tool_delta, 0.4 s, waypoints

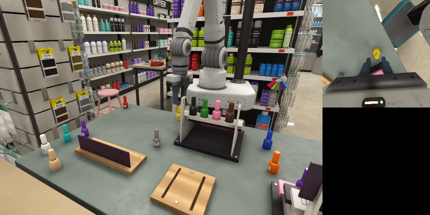R 76 269 736, 0 100 0, 82 0 57, 32. Base. Camera 366, -1 38 93, 100 1 0

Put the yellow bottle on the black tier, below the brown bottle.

R500501512 B500500500
